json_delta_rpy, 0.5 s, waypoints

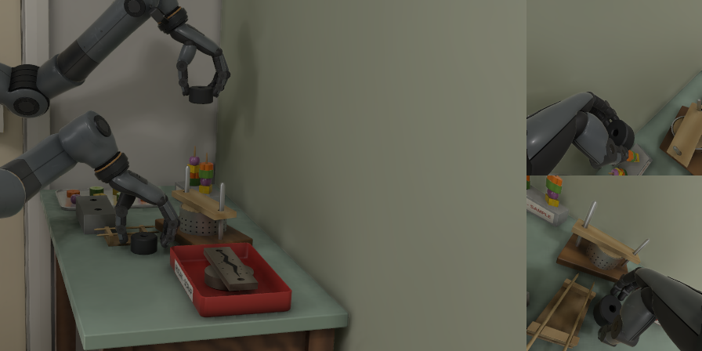R 586 -60 830, 0 1 -100, 100 -5 0, 59, tips 17 9 123, 27 84 125, 6 84 124, -16 84 121. L 713 151 1078, 0 0 -100, -100 2 0, 42, tips 17 -16 124, 26 -75 125, 6 -73 124, -14 -67 121. Camera 475 -1632 1344, 20 95 -24, 98 -19 5

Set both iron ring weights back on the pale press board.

{"right": {"position": {"x": -0.8, "y": -0.3, "z": -3.4}, "rotation": {"roll": -0.1, "pitch": 0.1, "yaw": 0.2}, "grip": 0.37, "thumb": {"thumb_x": 0.0, "thumb_y": 13.5, "thumb_z": 0.0}, "index": {"index_x": -1.0, "index_y": -12.5, "index_z": 0.0}, "middle": {"middle_x": 0.0, "middle_y": -12.5, "middle_z": 0.0}, "ring": {"ring_x": 1.0, "ring_y": -12.5, "ring_z": 0.0}}, "left": {"position": {"x": -1.2, "y": -0.8, "z": 1.9}, "rotation": {"roll": -0.4, "pitch": 0.2, "yaw": 0.0}, "grip": 0.28, "thumb": {"thumb_x": 1.9, "thumb_y": -20.8, "thumb_z": -3.9}, "index": {"index_x": -0.9, "index_y": 13.0, "index_z": -1.9}, "middle": {"middle_x": 0.0, "middle_y": 6.5, "middle_z": -2.0}, "ring": {"ring_x": -0.3, "ring_y": 0.1, "ring_z": 0.0}}}
